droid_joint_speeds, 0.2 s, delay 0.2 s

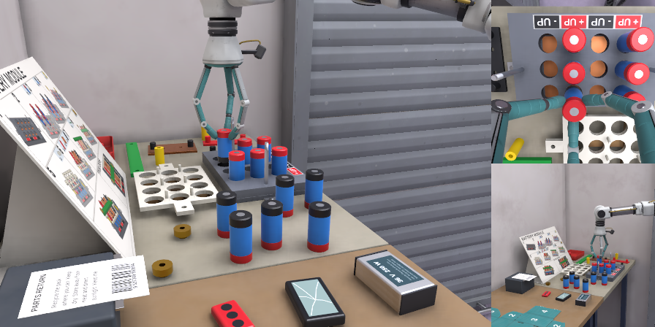R joints 123 49 -117 87 106 -83 -37, 667 -368 98, 1 0 -100, 34 94 0, 26, tips 0 -18 198, 17 10 199, -17 10 199. Torso joints 250. Base. Camera 739 512 320, -13 -94 -31, -99 13 -1

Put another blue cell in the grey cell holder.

[-0.07, 0.04, 0.00, 0.04, -0.04, 0.09, 0.01, 0.94, 0.000, 0.000, 0.000, 0.000, 0.000, 0.000, 0.000, 0.000, 0.000, 0.000, 0.000, 0.000, 0.00]
